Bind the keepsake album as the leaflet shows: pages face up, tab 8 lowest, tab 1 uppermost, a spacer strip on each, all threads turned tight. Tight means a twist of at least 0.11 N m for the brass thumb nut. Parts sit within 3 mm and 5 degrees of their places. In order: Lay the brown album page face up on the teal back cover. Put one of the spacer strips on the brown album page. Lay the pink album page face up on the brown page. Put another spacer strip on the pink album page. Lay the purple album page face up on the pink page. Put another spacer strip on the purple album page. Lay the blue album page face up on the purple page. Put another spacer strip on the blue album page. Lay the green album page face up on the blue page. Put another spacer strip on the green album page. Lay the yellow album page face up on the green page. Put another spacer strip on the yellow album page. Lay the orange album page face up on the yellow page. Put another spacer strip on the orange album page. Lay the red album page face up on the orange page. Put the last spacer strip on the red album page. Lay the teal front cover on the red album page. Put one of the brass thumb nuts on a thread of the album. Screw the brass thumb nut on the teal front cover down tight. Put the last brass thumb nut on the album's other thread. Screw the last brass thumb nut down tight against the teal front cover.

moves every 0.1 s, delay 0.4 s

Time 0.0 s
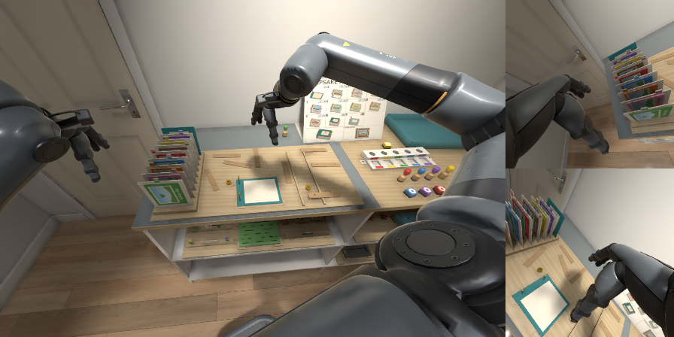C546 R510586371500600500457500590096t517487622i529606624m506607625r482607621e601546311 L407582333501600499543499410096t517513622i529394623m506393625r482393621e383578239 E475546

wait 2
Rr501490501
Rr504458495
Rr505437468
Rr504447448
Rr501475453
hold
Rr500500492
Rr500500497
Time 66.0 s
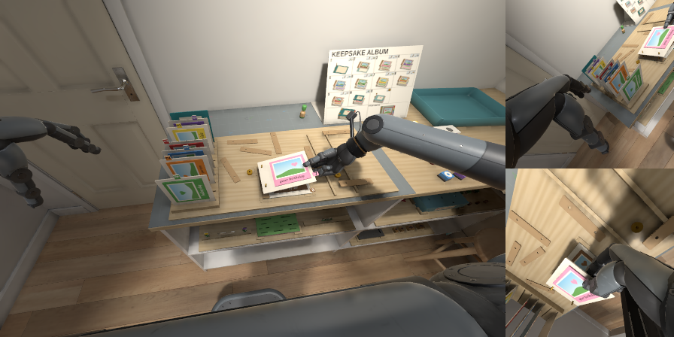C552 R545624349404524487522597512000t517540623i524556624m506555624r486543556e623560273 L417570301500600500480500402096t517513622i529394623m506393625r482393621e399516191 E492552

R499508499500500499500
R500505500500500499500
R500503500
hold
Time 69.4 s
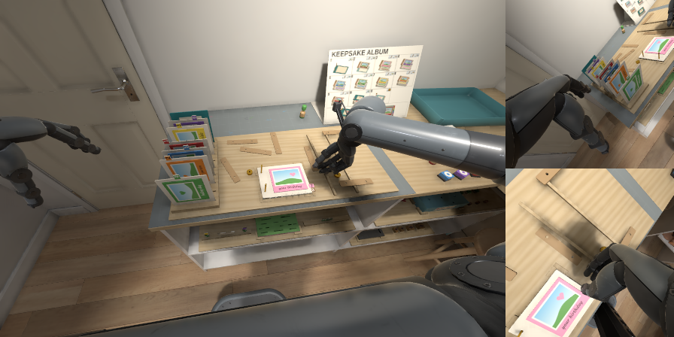C552 R557626352437577490576564513014t517532624i525562625m506562624r487540566e621556279 L417570301500600500480500402096t517513622i529394623m506393625r482393621e399516191 E492552

R518493536509473489500
R518495536510472490500
R517498536511472492500
R518501536512471494500
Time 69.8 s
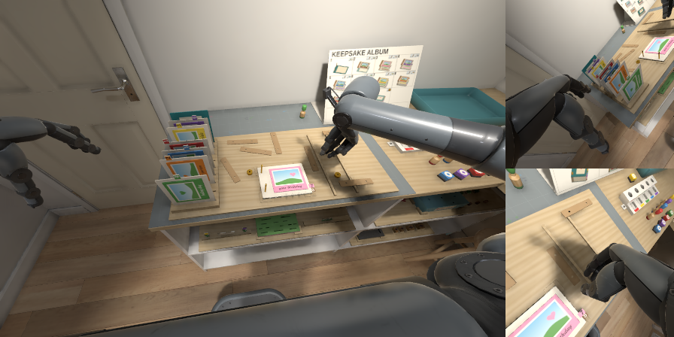C552 R563620363459590483580544541014t517532624i525562625m506562624r487540566e618557285 L417570301500600500480500402096t517513622i529394623m506393625r482393621e399516191 E492552

R519503536512471496500
R520504536513471496500
R520505536513472496500
R519506535511473497500
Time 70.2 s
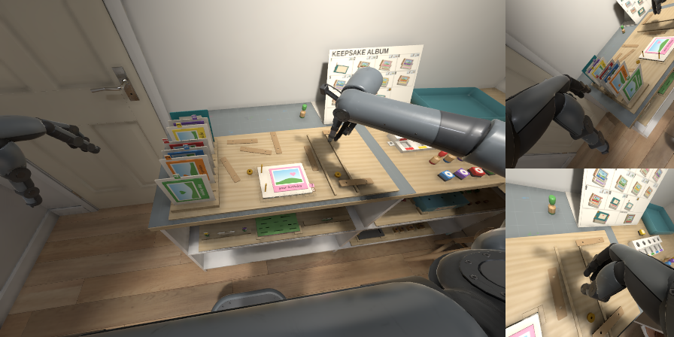C552 R572618379479597484559525576014t517532624i525562625m506562624r487540566e615557289 L417569301500600500480500402096t517513622i529394623m506393625r482393621e399516191 E492552

R519509535509476498500e492506510
R519512535506480499500
R519515534504483500500
R517516532502486500500
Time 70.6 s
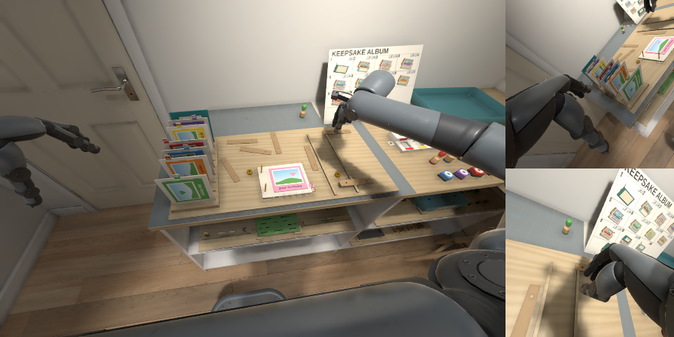C552 R580620395491599494523508597014t517532624i525562625m506562624r487540566e615560289 L417569301500600500480500402096t517513622i529394623m506393625r482393621e399516191 E492552

R514514527502489500500
R509510519501493501500
R506506510501496501500
R503501504
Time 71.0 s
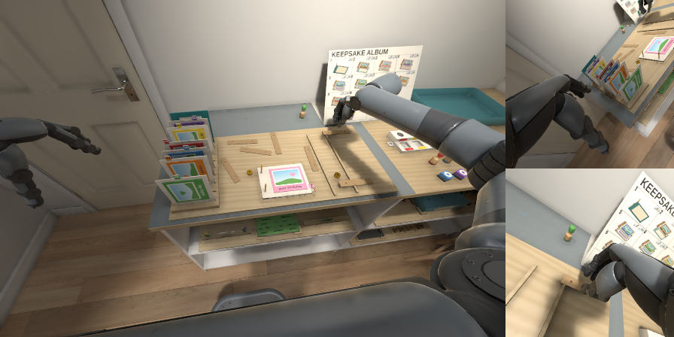C552 R588626410493600498494501600014t517532624i525562625m506562624r487540566e609564296 L417570301500600500480500402096t517513622i529394623m506393625r482393621e399516191 E492552

hold
hold
hold
hold
